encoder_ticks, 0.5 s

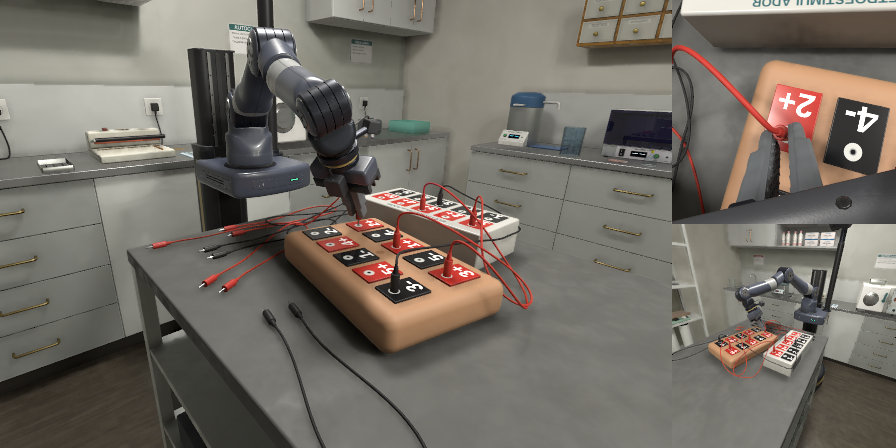R joints 19 73 28 25 98 -127, 653 -106 950, -16 50 -85, 95 30 0, 11. Torso joints 549. Base. Camera 1148 -602 1170, -70 63 -34, 66 75 2
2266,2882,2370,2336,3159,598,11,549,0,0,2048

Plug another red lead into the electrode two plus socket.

2265,2900,2367,2335,3145,591,0,549,0,0,2048
